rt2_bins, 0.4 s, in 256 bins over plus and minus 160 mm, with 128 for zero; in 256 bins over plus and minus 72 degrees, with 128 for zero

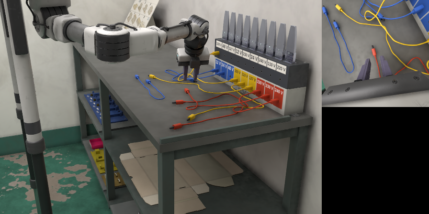R 703 -127 75, 13 41 -91, 96 -29 0, 28. Base. Camera 22 -1338 489, 39 85 -36, 91 -42 -1

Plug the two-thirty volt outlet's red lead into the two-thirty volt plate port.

0 129 133 123 127 128 129 191 128 128 128
